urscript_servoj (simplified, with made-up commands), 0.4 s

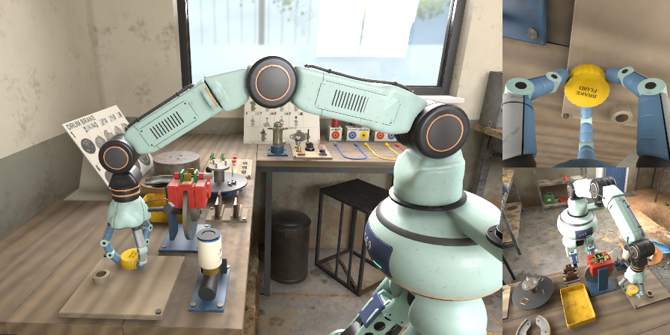R joints -1 61 53 0 59 -65, 652 16 30, 0 0 -100, 40 91 0, 55, tips 0 -34 147, 31 18 147, -31 18 147. Torso joints 279. Base. Camera 421 731 486, -6 -95 -32, -100 6 0
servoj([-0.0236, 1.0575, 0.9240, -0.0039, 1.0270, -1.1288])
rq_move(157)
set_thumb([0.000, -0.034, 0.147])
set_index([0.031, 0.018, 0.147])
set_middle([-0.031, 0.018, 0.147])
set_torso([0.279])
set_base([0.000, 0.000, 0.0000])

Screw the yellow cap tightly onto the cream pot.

servoj([-0.0237, 0.9866, 0.9350, -0.0037, 1.0868, -1.1290])
rq_move(187)
set_thumb([0.000, -0.021, 0.142])
set_index([0.014, 0.008, 0.140])
set_middle([-0.014, 0.009, 0.140])
